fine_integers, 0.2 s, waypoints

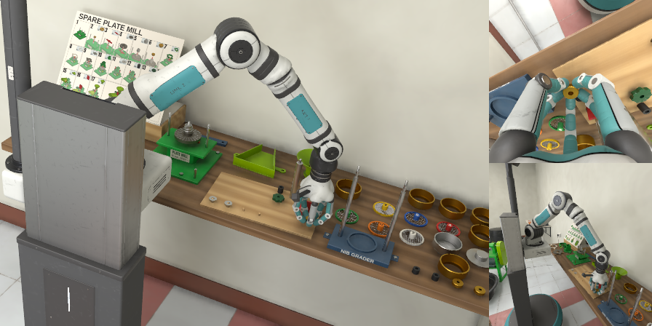R 359 -477 45, 0 0 -100, 98 19 0, 21, tips 0 -18 146, 18 -6 146, 11 16 146, -11 16 146, -17 -6 146. Base. Camera -1106 -655 1119, 82 22 -53, 34 -93 13
35851,-47675,4522,-20004,-24216,-55,2147,0,-1762,14595,1760,-577,14620,1102,1566,14621,-1133,1580,14636,-1736,-600,14592,0,0,0

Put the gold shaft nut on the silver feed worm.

38084,-41551,9968,-15521,-27300,-49,698,0,-849,14162,397,-91,13839,312,387,13889,-234,305,13845,-447,-110,13918,-26,53,0
